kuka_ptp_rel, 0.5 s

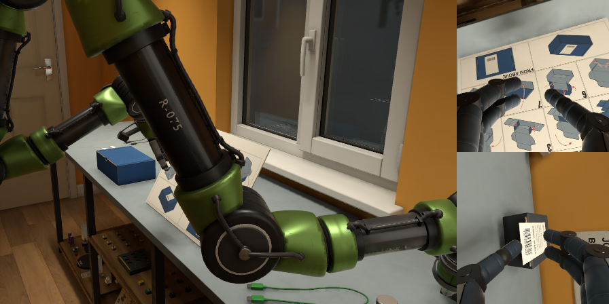R joints 27 19 77 23 -86 -42, 684 -377 125, 83 33 -44, 47 -1 88, 26, tips 0 -22 146, 12 21 146, -12 21 147. L joints -9 -23 143 -43 -86 -103, 398 257 207, 42 0 -91, 31 94 15, 28, tips 0 23 145, 12 -22 147, -12 -22 146. Torso joints 633. Base. Camera -68 -687 533, 55 79 -28, 82 -57 2

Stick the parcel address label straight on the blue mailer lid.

R: PTP_REL {A1 -1.62, A2 7.94, A3 -20.03, A4 0.55, A5 11.77, A6 -3.27}
R: GRIP(15.7)
R: SET_thumb({thumb_x 0.0, thumb_y 4.2, thumb_z -1.1})
R: SET_index({index_x 0.0, index_y -2.8, index_z -1.2})
R: SET_middle({middle_x 0.0, middle_y -4.3, middle_z -0.7})
L: GRIP(28.8)
